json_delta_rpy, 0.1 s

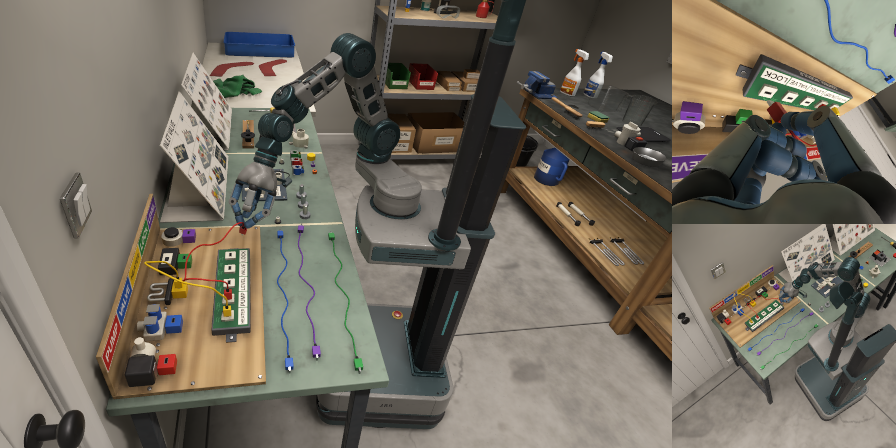R 486 174 139, 25 51 -82, 1 85 53, 0, tips 0 21 129, 9 0 157, 0 -19 96, -9 0 157. Base. Camera 292 1101 834, -4 -80 -59, -100 -1 8

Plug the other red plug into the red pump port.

{"arm": {"position": {"x": 10.1, "y": 3.9, "z": -7.6}, "rotation": {"roll": 4.1, "pitch": 3.2, "yaw": 5.0}}}
